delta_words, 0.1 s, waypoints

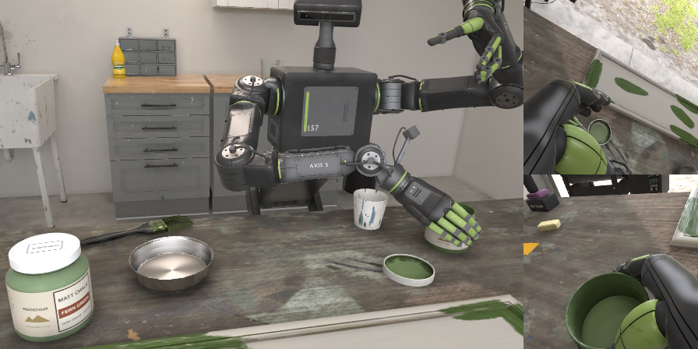R 427 389 844, 70 65 30, 39 0 -92, 96, tips 15 -16 120, 21 107 123, 4 110 123, -12 111 120, -28 108 100. L 390 50 888, -80 47 -37, -56 -36 74, 96, tips 15 12 123, 21 -106 124, 4 -106 125, -13 -107 122, -28 -104 102. Camera 1251, 1 34 94, 100 -4 0

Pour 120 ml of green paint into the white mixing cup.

R right 0 tipaway 0 close 6t500508504i500496502m500495502r500494502l500495503 L left 1 tipaway 0
